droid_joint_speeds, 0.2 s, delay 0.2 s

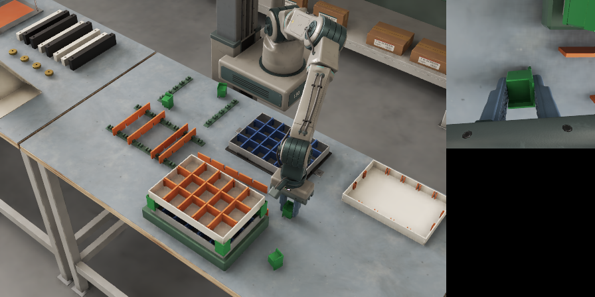R joints 35 59 -34 70 33 60 13, 450 -509 30, 0 0 -100, -99 -10 0, 28. Torso joints 529. Base. Camera 1010 -1481 1345, -46 55 -70, 77 63 0

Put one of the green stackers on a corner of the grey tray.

[-0.01, -0.16, -0.02, 0.03, -0.08, 0.11, -0.07, 0.84, 0.000, 0.000, 0.000, 0.00]
